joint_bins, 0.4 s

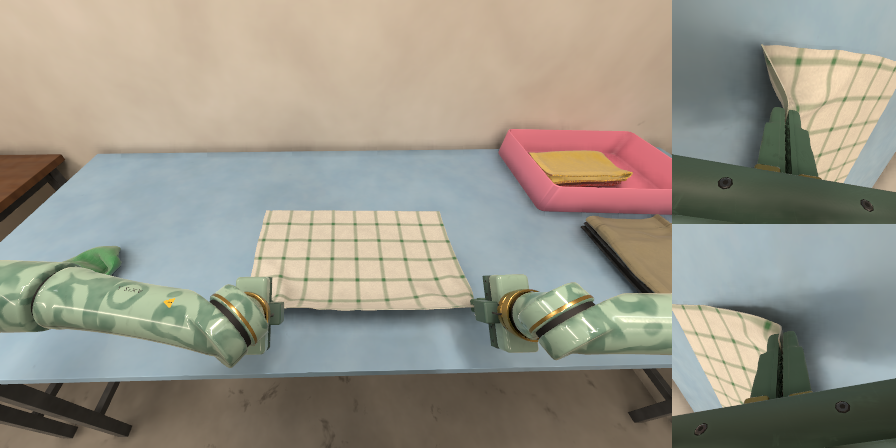R joints 94 65 -122 135 46 -76 22, 426 -271 57, 55 -1 -84, -84 -2 -55, 2. L joints 77 38 -103 130 61 -107 45, 426 131 53, 56 2 -83, 83 1 56, 2. Torso joints 304. Base. Head 0 45. Camera 162 0 542, 71 0 -71, 0 -100 0

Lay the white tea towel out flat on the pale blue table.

111 131 120 136 112 123 141 0 112 126 118 134 120 121 142 0 131 128 128 128 128 128
